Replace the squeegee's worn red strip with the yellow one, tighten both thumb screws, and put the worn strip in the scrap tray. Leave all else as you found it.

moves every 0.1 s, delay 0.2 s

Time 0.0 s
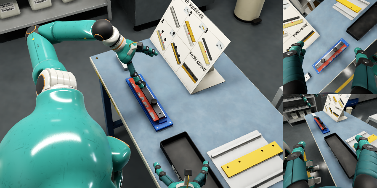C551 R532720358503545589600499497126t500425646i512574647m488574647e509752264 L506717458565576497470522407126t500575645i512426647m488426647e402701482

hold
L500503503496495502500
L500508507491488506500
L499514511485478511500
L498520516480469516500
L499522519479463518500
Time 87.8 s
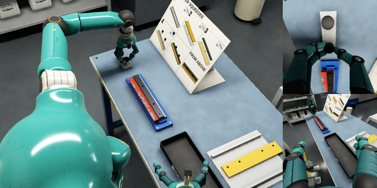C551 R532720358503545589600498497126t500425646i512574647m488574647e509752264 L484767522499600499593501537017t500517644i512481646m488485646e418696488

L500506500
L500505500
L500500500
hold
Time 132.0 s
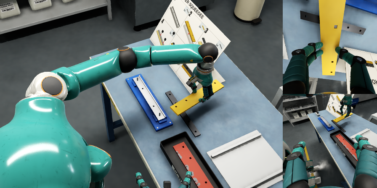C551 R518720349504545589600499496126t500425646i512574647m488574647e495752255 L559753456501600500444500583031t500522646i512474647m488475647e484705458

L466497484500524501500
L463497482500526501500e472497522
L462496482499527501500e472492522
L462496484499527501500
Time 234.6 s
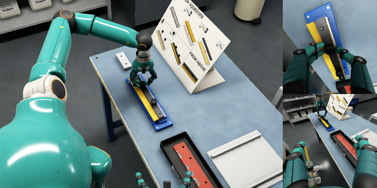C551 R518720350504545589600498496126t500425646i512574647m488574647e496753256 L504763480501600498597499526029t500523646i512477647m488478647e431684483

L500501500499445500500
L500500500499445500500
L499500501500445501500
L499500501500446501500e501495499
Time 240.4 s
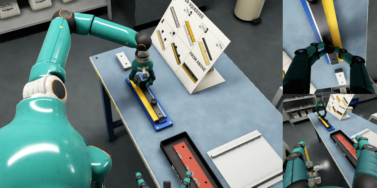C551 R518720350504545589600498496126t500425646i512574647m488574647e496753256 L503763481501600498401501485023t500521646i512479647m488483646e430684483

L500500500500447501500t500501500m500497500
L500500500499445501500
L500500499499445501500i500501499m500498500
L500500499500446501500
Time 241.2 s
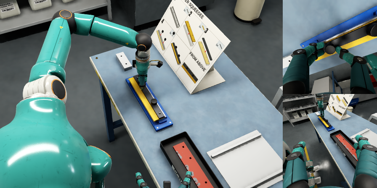C551 R518720350504545589600498496126t500425646i512574647m488574647e496753256 L503763480501600498516498401028t500523646i512478646m488478646e430684483

L501499500499446501500
L499504499499446502500
L502497501500445500500
L500500500500445501500
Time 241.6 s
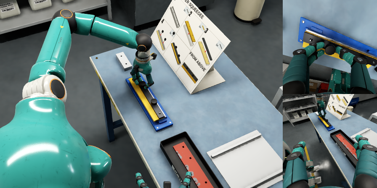C551 R518720350504545589600499496126t500425646i512574647m488574647e495753255 L503763480501600498584498446028t500523646i512478646m488478646e431683483

L500501500500446501500
L500500501500446501500
L500500501499446501500
L500500501499446501500
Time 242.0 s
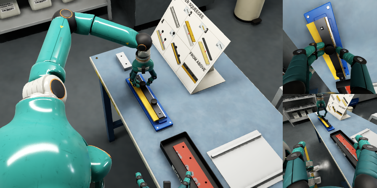C551 R518720349504545589600498496126t500425646i512574647m488574647e495752255 L504763480502600498599499515028t500523646i512478646m488478646e431683483

L500500500500445501500
L500500500500445501500
L500500500500446501500
L500500501500446501500
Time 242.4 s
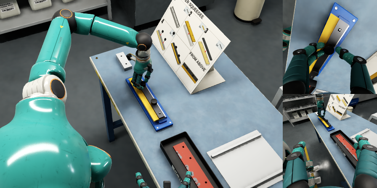C551 R518720350504545589600498496126t500425646i512574647m488574647e495752255 L503763481502600498546501589028t500523646i512478646m488478646e431683483

L499500501499446501500
L499500500499446500500
L500500500500446501500
L500500500500446501500
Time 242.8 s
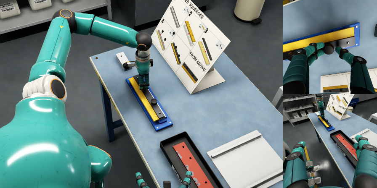C551 R518720350504545589600498496126t500425646i512574647m488574647e495752255 L503763481502600498465503594028t500523646i512478646m488478646e430683483

L500500500500445501500
L499500500500449501500
L499500500500469500500
L500500500500489500500
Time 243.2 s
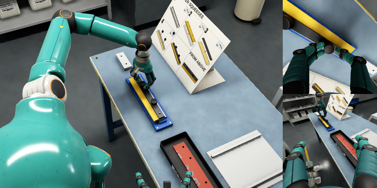C551 R518720350504545589600498496126t500425646i512574647m488574647e495752255 L503763481501600498412502547028t500523646i512478646m488478646e430683483

hold
hold
L500500500500501500500t500495500i500504500m500504500
L500500500500502500500t500494500
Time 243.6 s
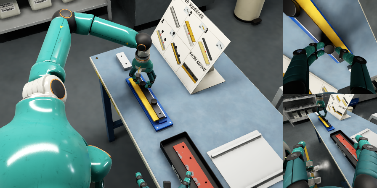C551 R518720350504545589600498496126t500425646i512574647m488574647e495752255 L503763481501600498405502530028t500523646i512478646m488478646e430683483

L500500500500503500500t500494500i500504500m500505500
L500500500500505500500t500499500i500499500m500505500
L500500500500510499500m500505500
L500500500500517499500t500497499i500502500m500501500e499497500
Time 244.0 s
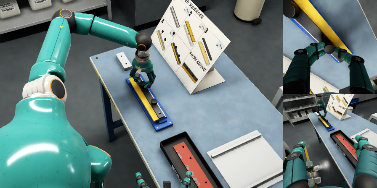C551 R518720350504545589600498496126t500425646i512574647m488574647e495752255 L503763481501600498406502535021t500519646i512479647m488483647e430683483

L500500500500533500500t500487495i500509497m500506497
L500500500500549500500t500480492i500515495m500511495
L500500499500556499500t500480491i500516494m500513494
L500500499500558499500t500479490i500518494m500515494
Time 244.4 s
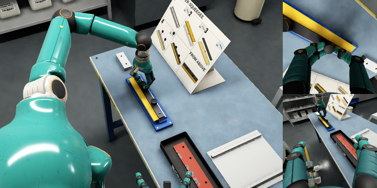C551 R518720350504545589600499496126t500425646i512574647m488574647e495753255 L503763481502600498426503567018t500517645i512480647m488484646e430683483

L500500499501558499500t500477489i500520493m500517493
L500500499501557499500t500476488i500521492m500518493
L499500499501558500500
L499500500501558500500e500498500
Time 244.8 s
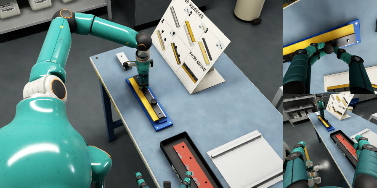C551 R518720349504545589600498496126t500425646i512574647m488574647e496753255 L504763481502600498516502599016t500516645i512480646m488485646e430684483

L498500500500558499500
L498500501500558499500
L498500502501557500500
L498500502501557499500
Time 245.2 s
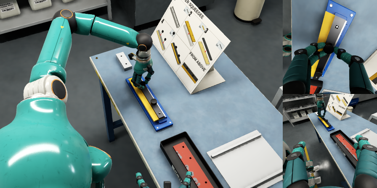C551 R518720349504545589600499496126t500425646i512574647m488574647e496753255 L504763480502600497586500550016t500516645i512480646m488485646e431684483

L498500503501557499500
L498500503501557499500
L498500503501558499500
L498500504501558499500
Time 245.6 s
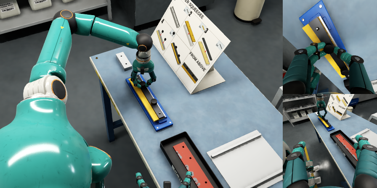C551 R518720349504545589600498496126t500425646i512574647m488574647e496753255 L504763479501600497597498476016t500516645i512481646m488485646e431684483

L499500504501558498500
L500500504501558498500
L500500504501558499500
L500500504501557499500e501495499
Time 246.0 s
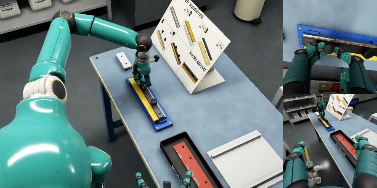C551 R518720349504545589600498496126t500425646i512574647m488574647e496753256 L503764479501600498533497406016t500517645i512481646m488486646e430684483

L501500504500558498500e501495499
L501500503500558498500e499500500
L501501502501559499500m500513494
L503500501501556499500
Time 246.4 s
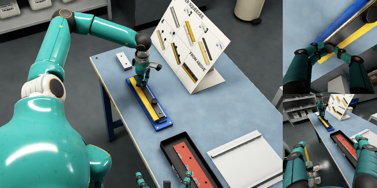C551 R518720350504545589600499496126t500425646i512574647m488574647e494752255 L502764480501600498450499414015t500517645i512480646m488489645e430683483

L504499499500543499500i500523491m500506497
L503500498500528499500t500477488i500527489m500500501
L503500497499521499500
L500500499500499500500
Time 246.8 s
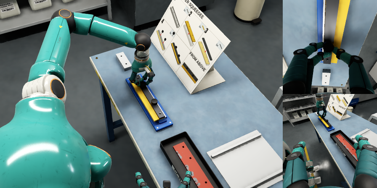C551 R518720350504545589600498496126t500425646i512574647m488574647e495752255 L502764481501600499410500457009t500514644i512478647m488497641e430683483

hold
Li500529488m500497501
hold
hold
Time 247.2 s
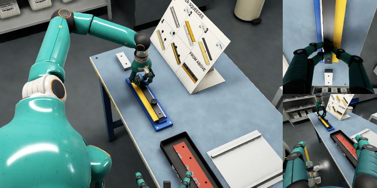C551 R518720350504545589600498496126t500425646i512574647m488574647e495752255 L502764482501600499408501460010t500514644i512477647m488496642e429683483

Lt500480491i500526490
Lt500491496i500512496m500499500
Lt500501500i500500501m500501500
Lt500502500i500499500m500499500
L502500499t500503500i500498500m500497500
Lt500503499i500497499m500495500
Lt500511500i500491499m500481503
Lt500520501i500484500m500466504
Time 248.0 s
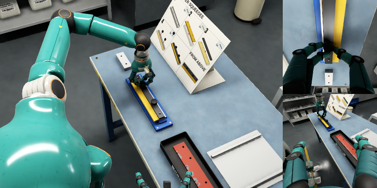C551 R518720350504545589600499496126t500425646i512574647m488574647e495752255 L502764482501600499408500460015t500517644i512475647m488495642e430683483

Lt500524501i500480500m500455502
Li500487500m500474501
Li500496499m500491500
Lm500502501
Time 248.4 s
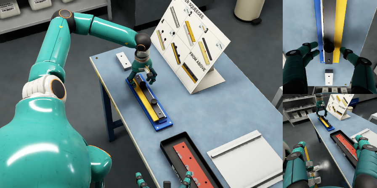C551 R518720349504545589600498496126t500425646i512574647m488574647e495752255 L502764481501600499408500460063t500538646i512458647m488458646e430683483

Li500501500
L500498500
L500496500m500501500
L500491500
